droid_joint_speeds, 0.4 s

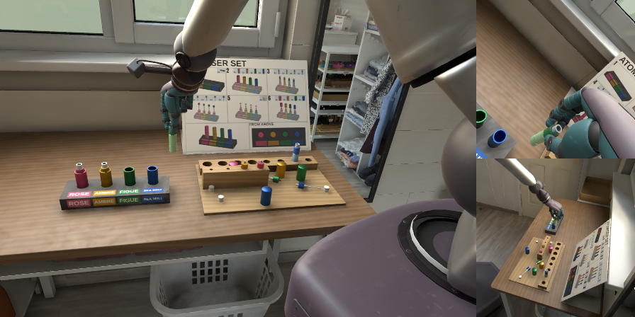R joints -24 44 -16 92 -20 7 40, 662 110 168, 6 0 -100, 99 -8 6, 9, tips 15 36 124, 24 59 125, 6 60 125, -10 42 56, -22 41 51. Torso joints 683. Camera -31 339 479, 76 -45 -47, -48 -87 7

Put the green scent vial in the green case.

[-0.20, 0.19, 0.12, -0.30, -0.19, 0.13, 0.20, 1.00, -0.004, -0.001, 0.000, 0.000, 0.000, 0.000, 0.000, 0.001, -0.003, 0.000, 0.000, 0.000, -0.001, 0.002, 0.000, 0.001]
